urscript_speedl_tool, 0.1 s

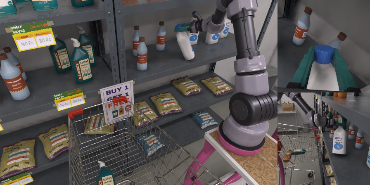R 247 435 1250, -74 28 61, 51 -36 78, 37. Camera 1681, -1 61 79, 100 2 0

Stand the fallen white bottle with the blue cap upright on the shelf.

speedl(in_tool([0.011, 0.102, -0.062, -0.31, 0.32, 0.56]), a=5)
rq_move(168)
